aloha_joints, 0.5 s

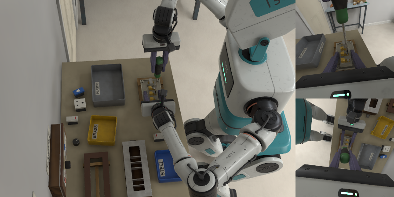R joints 124 20 -94 95 -58 95 -24, 392 -49 195, 0 0 -100, 99 15 0, 29. L joints 87 45 -104 118 -75 20 -28, 402 -49 29, 9 -85 -51, -99 -11 0, 50. Torso joints 205. Base. Camera 510 872 1243, -6 -59 -80, -100 2 5
[1.513, 0.788, -1.808, 2.062, -1.310, 0.349, -0.496, 0.39, 2.166, 0.356, -1.643, 1.652, -1.005, 1.666, -0.419, 0.23, 0.205, 0.000, 0.000, 0.000]

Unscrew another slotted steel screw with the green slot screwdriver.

[1.518, 0.780, -1.824, 2.055, -1.324, 0.359, -0.483, 0.39, 2.324, 0.335, -1.838, 1.654, -0.868, 1.538, 0.665, 0.00, 0.204, 0.000, 0.000, 0.000]
